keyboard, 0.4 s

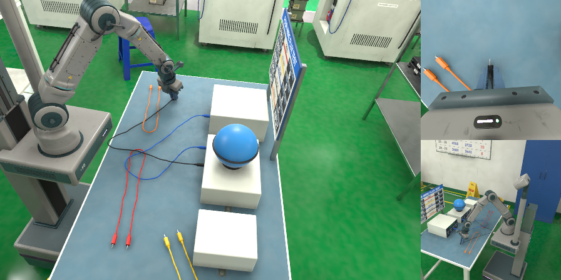R -109 883 1168, 16 95 26, 84 0 -54, 11. Base. Camera 904, 5 71 71, 100 -7 0

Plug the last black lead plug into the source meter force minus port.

> d11 r48 s22 e11 x11
